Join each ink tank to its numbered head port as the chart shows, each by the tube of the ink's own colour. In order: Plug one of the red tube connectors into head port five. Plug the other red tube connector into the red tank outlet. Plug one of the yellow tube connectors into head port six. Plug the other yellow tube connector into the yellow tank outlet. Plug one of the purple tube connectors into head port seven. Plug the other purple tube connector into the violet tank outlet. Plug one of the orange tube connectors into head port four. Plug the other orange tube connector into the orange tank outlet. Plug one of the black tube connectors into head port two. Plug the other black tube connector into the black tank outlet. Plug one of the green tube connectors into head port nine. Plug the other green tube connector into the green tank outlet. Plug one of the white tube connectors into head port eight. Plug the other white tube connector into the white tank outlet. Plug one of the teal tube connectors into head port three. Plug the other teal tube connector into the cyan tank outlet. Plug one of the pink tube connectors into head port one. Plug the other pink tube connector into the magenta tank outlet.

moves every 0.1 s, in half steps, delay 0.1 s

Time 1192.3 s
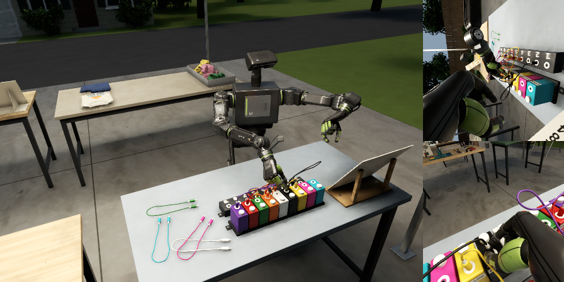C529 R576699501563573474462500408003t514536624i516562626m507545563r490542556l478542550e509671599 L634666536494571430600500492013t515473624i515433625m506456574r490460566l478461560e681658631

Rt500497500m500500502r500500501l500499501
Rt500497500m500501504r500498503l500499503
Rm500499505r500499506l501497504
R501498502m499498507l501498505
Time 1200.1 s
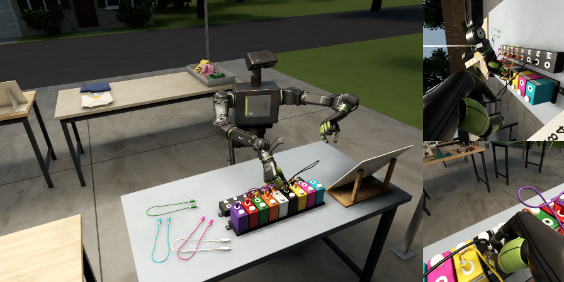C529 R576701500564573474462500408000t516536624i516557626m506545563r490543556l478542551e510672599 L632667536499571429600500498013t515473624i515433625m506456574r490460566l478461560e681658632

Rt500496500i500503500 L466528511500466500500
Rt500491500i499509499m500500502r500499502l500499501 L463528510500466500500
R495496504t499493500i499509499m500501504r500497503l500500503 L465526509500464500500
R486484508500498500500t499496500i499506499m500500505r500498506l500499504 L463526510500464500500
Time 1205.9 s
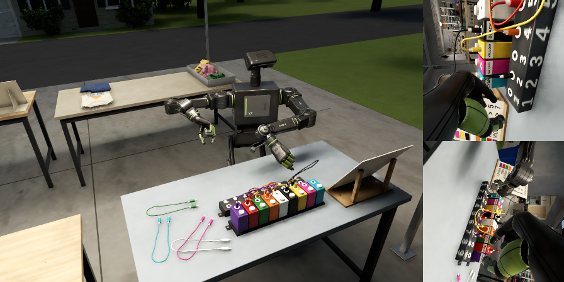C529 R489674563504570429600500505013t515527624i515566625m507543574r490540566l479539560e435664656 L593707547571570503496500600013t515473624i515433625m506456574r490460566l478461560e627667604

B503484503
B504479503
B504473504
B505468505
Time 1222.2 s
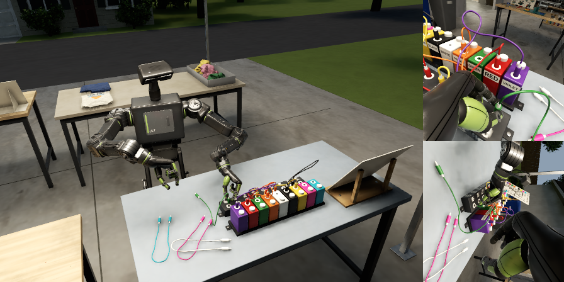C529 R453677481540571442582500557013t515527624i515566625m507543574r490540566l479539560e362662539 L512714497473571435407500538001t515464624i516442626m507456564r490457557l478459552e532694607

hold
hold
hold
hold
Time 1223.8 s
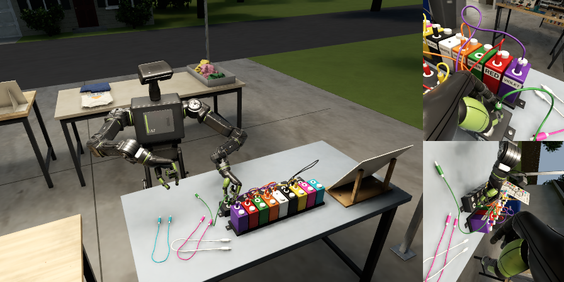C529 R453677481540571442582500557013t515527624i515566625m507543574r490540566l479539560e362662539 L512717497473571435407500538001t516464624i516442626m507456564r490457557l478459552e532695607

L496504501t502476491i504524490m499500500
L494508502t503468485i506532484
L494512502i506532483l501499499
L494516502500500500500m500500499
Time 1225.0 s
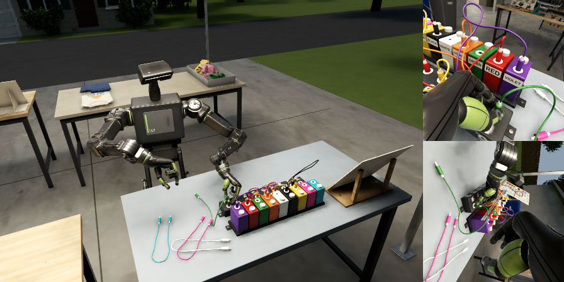C529 R453677481540571442582500557013t515527624i515566625m507543574r490540566l479539560e362662539 L512719497474570434407501537000t517463624i516442626m506455563r489457556l478458551e531697608

L492520501
hold
L494520500t501470485
hold
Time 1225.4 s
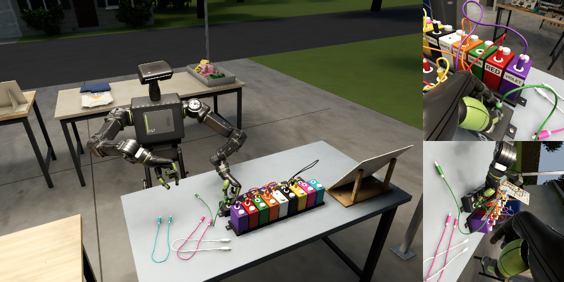C529 R453677481540571442582500557013t515527624i515566625m507543574r490540566l479539560e362662539 L512720497474571434407501537000t517463624i516442626m506455563r489457556l478458551e531697608

L494512502
L494514502
hold
L494512500
L494504500
L493496503
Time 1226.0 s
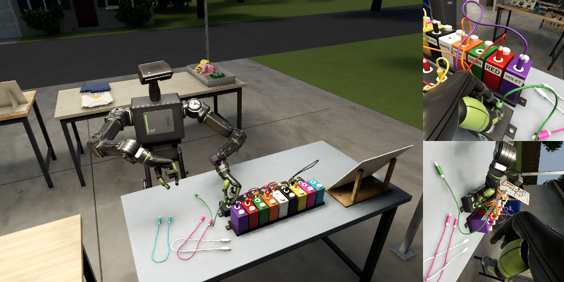C529 R453677481540571442582500557013t515527624i515566625m507543574r490540566l479539560e362662539 L512720497474570434407501537000t517463624i516442626m506455563r489457556l478458551e531697608

Lt500470485
hold
L494498502
hold
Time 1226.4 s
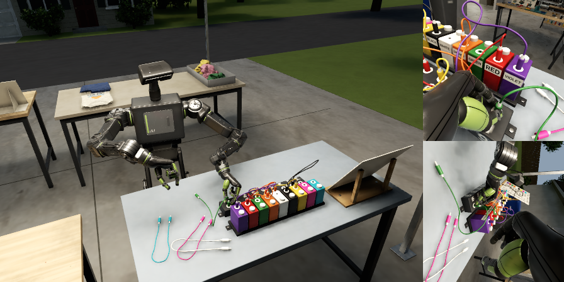C529 R453677480540571442582500557013t515527624i515566625m507543574r490540566l479539560e362662539 L511719497474571435407500537000t515462624i516442626m506455563r489457556l478458551e531697608

Lt501477490i505525488
Lt501492497i502509497
Lt501501500i500499500
Lt501504500i500497500
Lt500505500i499496499
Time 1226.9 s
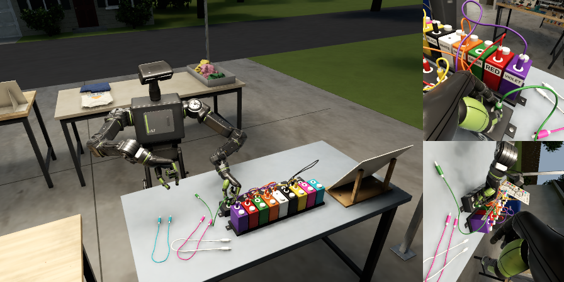C529 R453677481540571442582500557013t515527624i515566625m507543574r490540566l479539560e362662539 L511719498474571435407500537001t515463624i516439626m506455563r489457556l478458551e531697608

Lt500510500i499493499m500501505r500502503l500502504
L496496501t500508500i499493499m500501504r500501503l500501503
Lt500505501i500497500m500501508r500502507l501502505
Li500501500r500500504l500500503
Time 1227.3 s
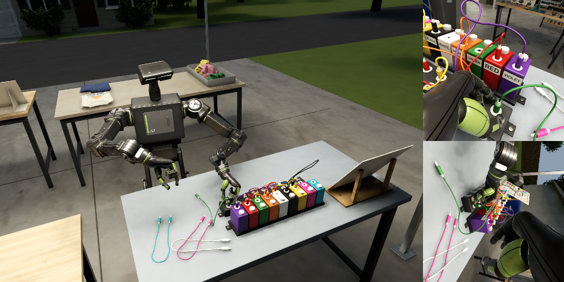C529 R453677481540571442582500557013t515527624i515566625m507543574r490540566l479539560e362662539 L511720498474571435407500537013t515472624i515432625m506456567r490458559l478460554e531697608

Lm500499504r500500504l500500503
Lm500500502r500500502l500500502
Lm500500502r500500502
L499494503m500500502l501500501
L505486513500502500500r500501501l501500501
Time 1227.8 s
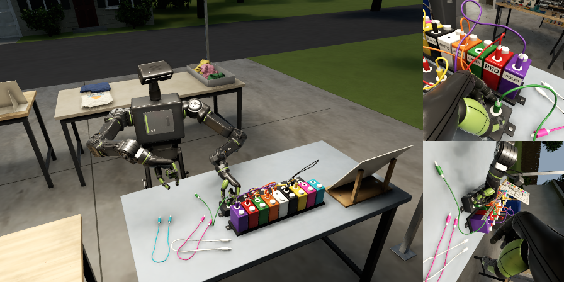C529 R453677481540571442582500557013t515527624i515566625m507543574r490540566l479539560e362662539 L511719498474571435407500537013t515473625i515433625m506457573r490459564l478460558e531697608

L508474527502504499500
L506464538505508496500m500500501r500501501e526472522
L499458543511510494500l500501501
L492456548520512490500
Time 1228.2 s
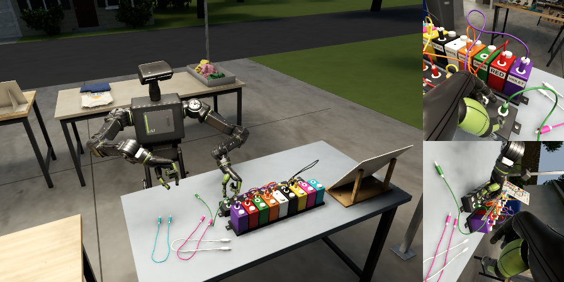C529 R453677481540571442582500557013t515527624i515566625m507543574r490540566l479539560e362662539 L512714504472573438409501541013t515473625i515433625m506457574r490460566l479460559e535694612

L482458549527512488500
L476464550531504486500
L473474547531494486500
L475486541527484488500
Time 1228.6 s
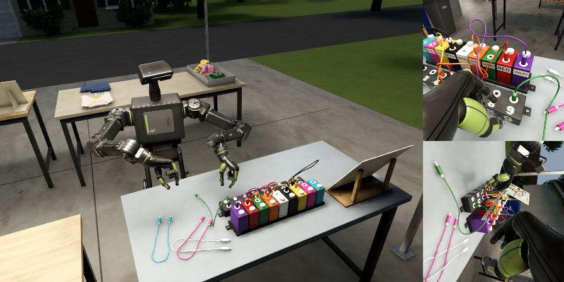C529 R453677481540571442582500557013t515527624i515566625m507543574r490540566l479539560e362662539 L509706515477586455411500545013t515473625i515433625m506457574r490460566l478461560e538687612

L477496536524476491500
L479500534522472492500e473490452
L478498532521470494500e476478453
L477498530522470496500e481456456
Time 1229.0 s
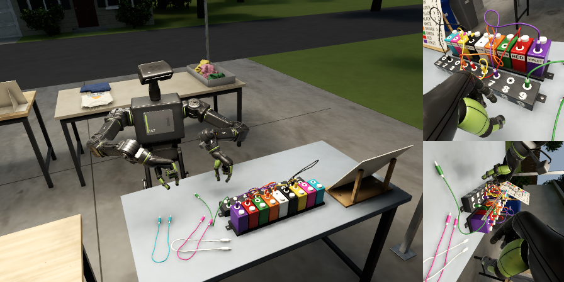C529 R453677481540571442582500557013t515527624i515566625m507543574r490540566l479539560e362662539 L506706523490594468404500529013t515473625i515433625m506457574r490460566l478461560e534684603

L477498530522472496500e489414459
L480498531522472496500e492390467
L484498532523470498500
Re504502500 L484498532523470500500e474414471
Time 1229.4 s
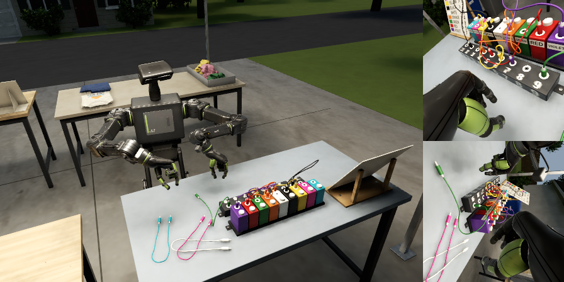C529 R453677481540571442582500557013t515527624i515566625m507543574r490540566l479539560e362662539 L502706530499598483400500507013t515473625i515433625m506457574r490460566l478461560e531668595

L482498532524472502500e471418475
L484496532523472504500e471436479
L482500532523472504500e471454481
L482500532523472504500e471464481
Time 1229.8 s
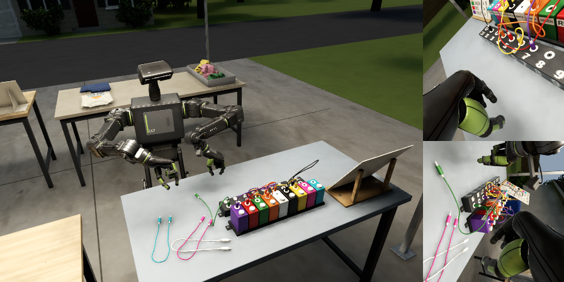C529 R453677481540571442582500557013t515527624i515566625m507543574r490540566l479539560e362662539 L499707538500600500401500485013t515473625i515433625m506457574r490460566l478461560e526651590

L484498532524472506500e475468486
L486500531522472509500e479474489
L485500534521472509500e481480490
L485500534521472509500e486486492
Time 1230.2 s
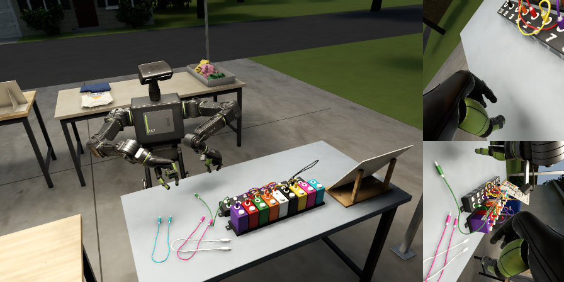C529 R453677481540571442582500557013t515527624i515566625m507543574r490540566l479539560e362662539 L496707545493599516407500464013t515473625i515433625m506457574r490460566l478461560e521644587

L487500533521472509500e489490493
L487502533519472512500e492490497
L487500533520472514500e496492500
L487500533518472514500e499492503
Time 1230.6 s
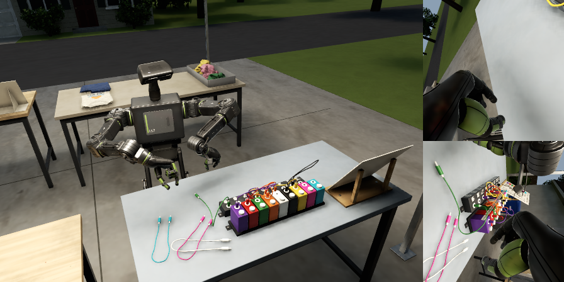C529 R453677481540571442582500557013t515527624i515566625m507543574r490540566l479539560e362662539 L492708553481594528417500444013t515473625i515433625m506457574r490460566l478461560e519641587

L487502535518472513500e502494506
L487500535516472515500e508494510
L489500534515472518500e511494511
L489502534515472518500e513498512
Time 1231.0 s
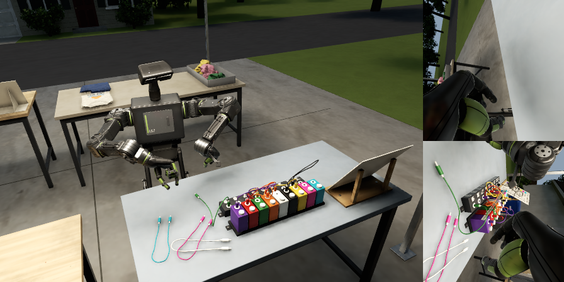C529 R453677481540571442582500557013t515527624i515566625m507543574r490540566l479539560e362662539 L489708560465587533431500428013t515473625i515433625m506457574r490460566l478461560e520639588

L488502537513472518500e521508516
L488502537513472518500e527512522
L488502537512472519500
L489502534511474517500
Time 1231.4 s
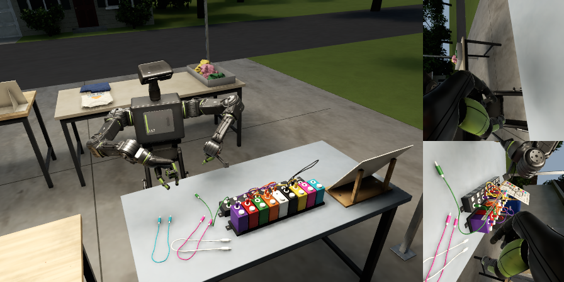C529 R453677481540571442582500557013t515527624i515566625m507543574r490540566l479539560e362662539 L486708567446578532448500414013t515473625i515433625m506457574r490460566l478461560e525639593

L490502530508478516500
L494500517504488511500
L497498508501496504500
hold
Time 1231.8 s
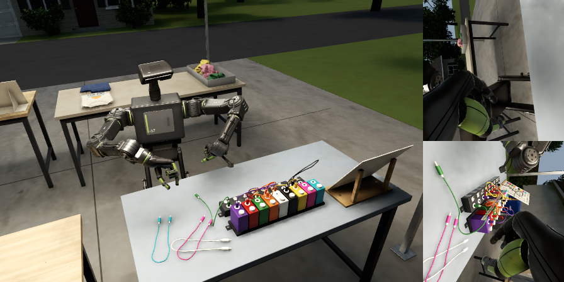C529 R453677481540571442582500557013t515527624i515566625m507543574r490540566l479539560e362662539 L484709572435571528460499408013t515473625i515433625m506457574r490460566l478461560e531642598

hold
B500500499
B502504493
B505510481
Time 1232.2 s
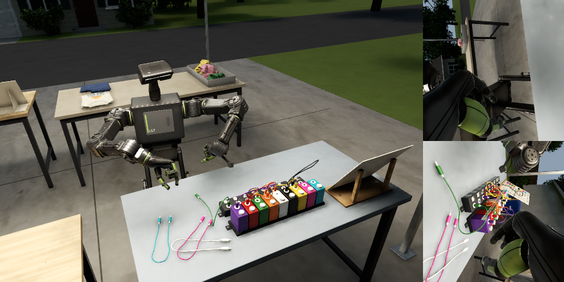C529 R453677480540571442582500557013t515527624i515566625m507543574r490540566l479539560e362662539 L484709572435571528460500408013t515473625i515433625m506457574r490460566l478461560e531642598

B508517466
B511523453
B515529443
B517533436
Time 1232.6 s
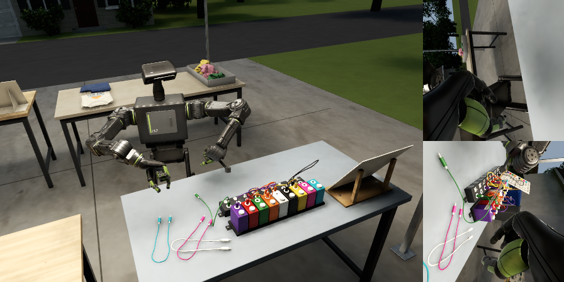C529 R442677475533571438588500547013t515527624i515566625m507543574r490540566l479539560e360662543 L484708562439571535450500414013t515473625i515433625m506457574r490460566l478461560e533643586

B518535430
B520537426
B520536428
B518534431
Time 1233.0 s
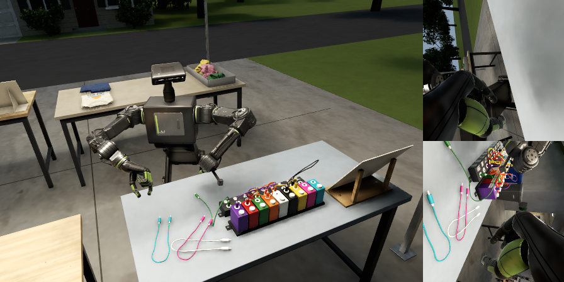C529 R424677467519571432596500527013t515527624i515566625m507543574r490540566l479539560e357662552 L483709544448571548432500426013t515473625i515433625m506457574r490460566l478461560e535643557

B516532435
B514528444
B512522455
B508516468
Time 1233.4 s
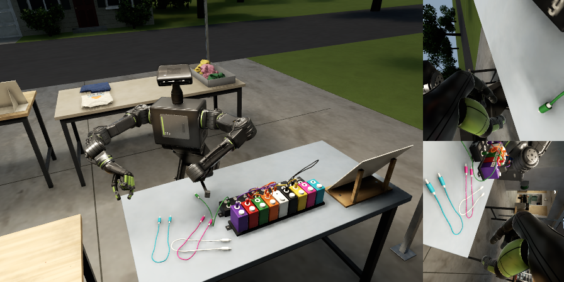C529 R406677465506571430600500509013t515527624i515566625m507543574r490540566l479539560e355662560 L478709529458571557420500440013t515473625i515433625m506457574r490460566l478461560e532642531

B505510481
hold
hold
hold
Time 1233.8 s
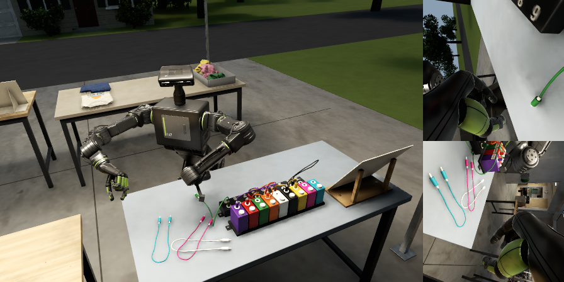C529 R401677464503571430600500504013t515527624i515566625m507543574r490540566l479539560e355662563 L476709525460571559417500444013t515473625i515433625m506457574r490460566l478461560e529642522

hold
hold
L494508496
L486516492500502500500
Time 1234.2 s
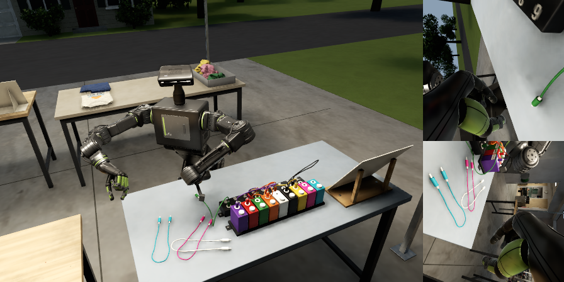C529 R401677464503571430600500504013t515527624i515566625m507543574r490540566l479539560e355662563 L476709525460571558417500444013t515473625i515433625m506457574r490460566l478461560e530642522

L490528495
L496538500
L499540503
L501534502
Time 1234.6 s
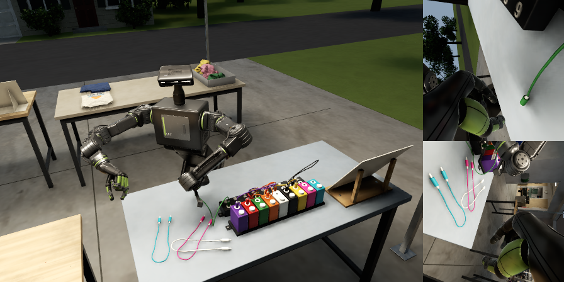C529 R401677464503571430600500504013t515527624i515566625m507543574r490540566l479539560e355662563 L475716524461570559417500445013t515473625i515433625m506457574r490460566l478461560e526646520

L501518502
L499504503
hold
hold
L502516506497506497500
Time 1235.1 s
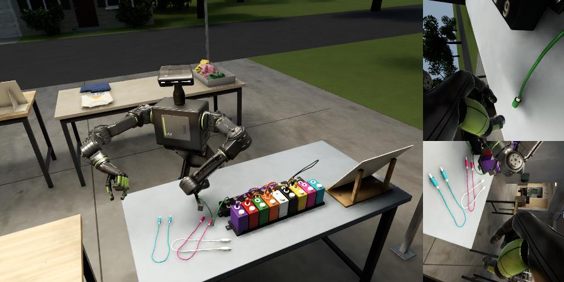C529 R401677464503571430600500504013t515527624i515566625m507543574r490540566l479539560e355662563 L475720524461571559417500445013t515473625i515433625m506457574r490460566l478461560e526649519

L504534509494512496500
L502538510495510498500
L503534507497508497500
L501528504
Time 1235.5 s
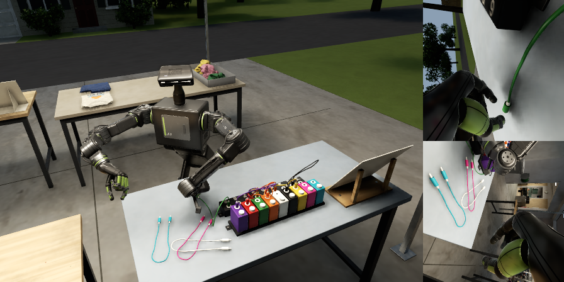C529 R401677464503571430600500504013t515527624i515566625m507543574r490540566l479539560e355662563 L475727525466573559413500450013t515473625i515433625m506457574r490460566l478461560e524651518

L499522503
L501512502
hold
hold
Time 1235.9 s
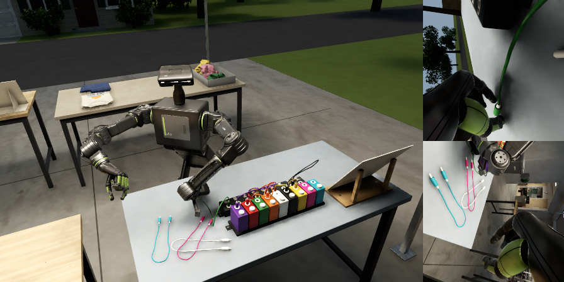C529 R401677464503571429600500504013t515527624i515566625m507543574r490540566l479539560e355662563 L476731525467573560412500452013t514473625i515434625m506457574r490460566l478461560e522653518

R499498503 Lt501494500i500504501
hold
Lt501493499i501505500
Lt500494499i501508499
Lt500495500i501508499
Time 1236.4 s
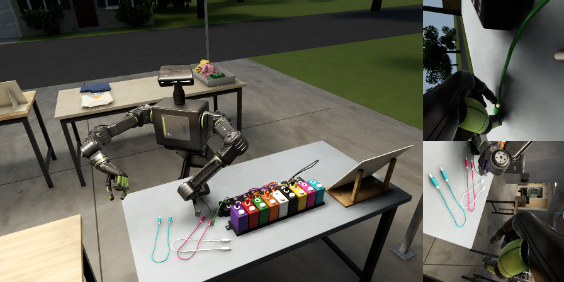C529 R401677464503571429600500504013t515527624i515566625m507543574r490540566l479539560e355662563 L476731525468573560412501452007t515468625i515435626m506457574r490460566l478461560e522653518

Li501508499
Lt500497500i501509499
Lt500495500i501509499
Lt500496499i501508498
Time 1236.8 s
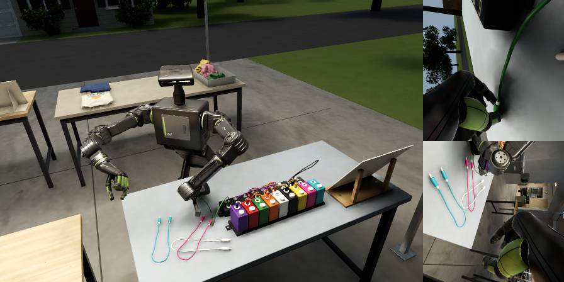C529 R401677464503571429600500504013t515527624i515566625m507543574r490540566l479539560e355662563 L476731525468573560412501452001t515464625i515438627m506457574r490460566l478461560e522653518

Lt501491497i502514495m500500498r500499498l501499498
Lt502486494i504520492m500500497r500500497
Lt502485494m500500497l501500497
Lt502484494i504520493m500500497r500500497l501500497
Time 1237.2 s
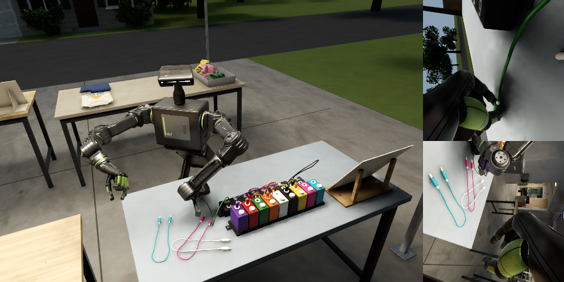C529 R401677464503571429600500504013t515527624i515566625m507543574r490540566l479539560e355662563 L476731525468573560412501452000t515462624i515439626m506457573r490459564l479460558e522653518

Li503520493m500500497r500500497
Lt502485495m500500497r500500497l500500498
Lm500500497r500500497l500500498
hold
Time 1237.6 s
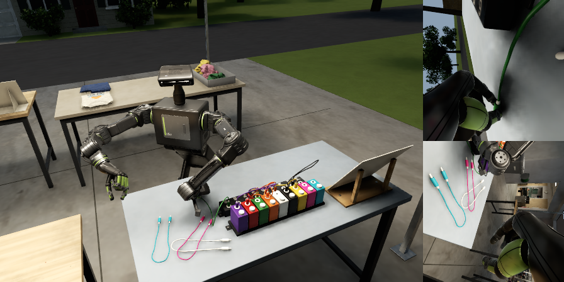C529 R401677464503571429600500504013t515527624i515566625m507543574r490540566l479539560e355662563 L476731525468573560412501452000t515462624i515439626m506456569r490460561l479460555e522653518

Lm500500497r500499497l500499498
hold
Lm500500497l500499498
hold
L499502503m500499498r500499499l500499499
L499498503
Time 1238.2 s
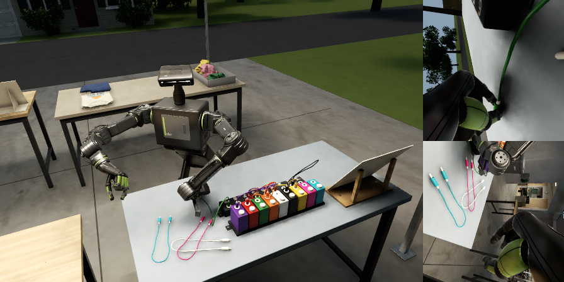C529 R401677464503571429600500504013t515527624i515566625m507543574r490540566l479539560e355662563 L476731525468573560412501452000t515462624i515440626m507456564r490459557l478459552e522653518

hold
Lr500498499
L499498503t501486495i503518494
Lt501484494i503519493
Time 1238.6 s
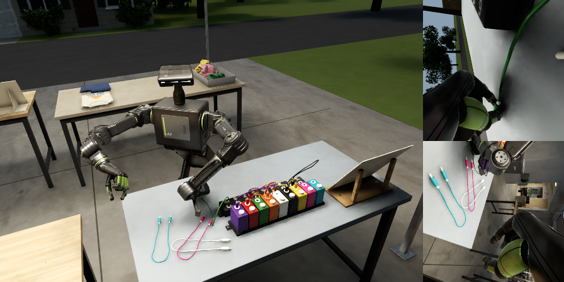C529 R401677464503571430600500504013t515527624i515566625m507543574r490540566l479539560e355662563 L476731525468573560412501452000t515462624i515440626m507455563r490457556l478458551e522653518

Lt501487495i503517494
Lt501492497i502512496
Lt501493498i502510497
R486494509500498500500 L499486503t501492498m500500501r500500501
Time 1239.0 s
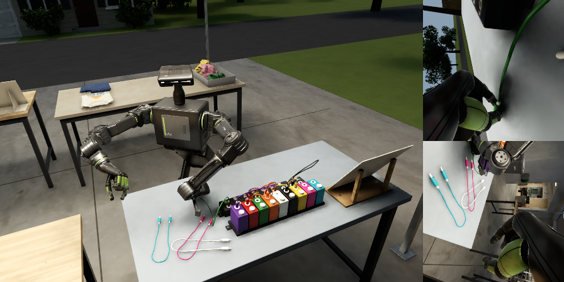C529 R401677464503571430600500504013t515527624i515566625m507543574r490540566l479539560e355662563 L476731525467573560412500452000t515463624i516441626m507455563r490457556l478458551e522653518

R465486520500494500500 L499468503l501500501e501478504
R441480531500490500500 L496452501497502499500t501491497
R422474538500488500500 L492444501492508497500
R416472543500486500500 L486450497487516494500
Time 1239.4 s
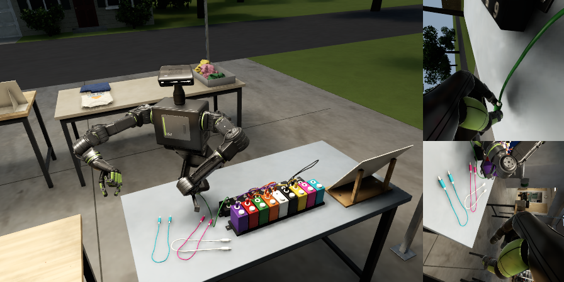C529 R392674469507571430600500510013t515527624i515566625m507543574r490540566l479539560e352662565 L476723525469575559412500453001t515463625i516440626m507455564r490457557l479458552e523649518

R412470544500486500500 L482462492484522491500
R411472542502486499500 L479472491479526491500
R415472541502486499500e484476519 L480476493478528493500
R425474539500486500500 L482474492478528493500
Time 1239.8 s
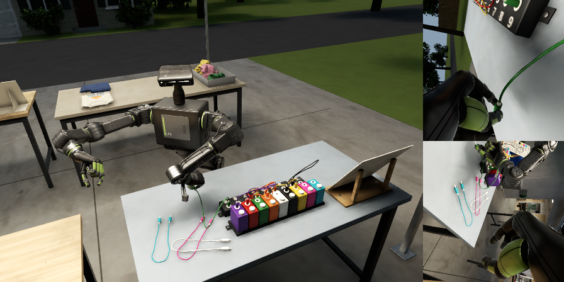C529 R373668478515571431598500520013t515527624i515566625m507543574r490540566l479539560e345661571 L472716522483584552405500469001t515463624i516440626m507455564r490457557l479458552e517641519

R436476535500488500500 L482474492476526494500
R457484523 L482476492477526496500
R483492511 L482476492478528498500
R499498503501500502500 L482476492476528498500
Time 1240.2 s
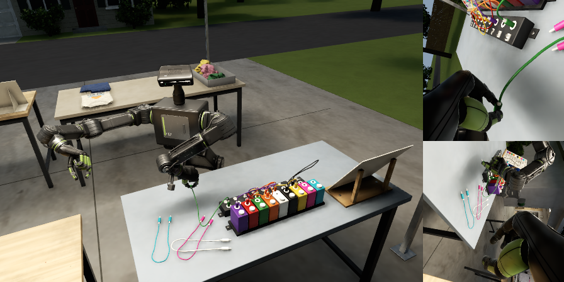C529 R361664484520570432596500527013t515527624i515566625m507543574r490540566l479539560e343656573 L468711520496592539401500489001t515463624i516440626m507455564r490457557l479458552e510635520

L485476493476526498500
L485476493477526500500e478466515
L485476493477526502500
L485476493475528503500
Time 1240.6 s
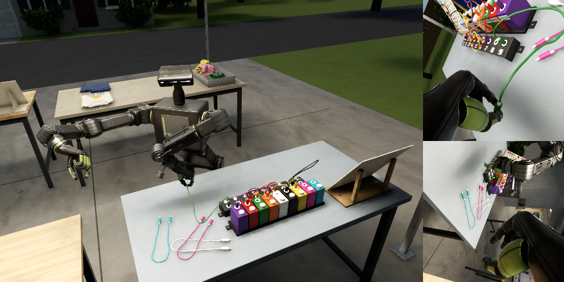C529 R361664484519571432596500527013t515527624i515566625m507543574r490540566l479539560e343656573 L465707517502597523400500510001t515463624i516440626m507455564r490457557l479458552e505628523

L485476493476528505500
L485476493477526507500t502491497i501509497r499501500
L486476492477526507500
L486478492478526508500
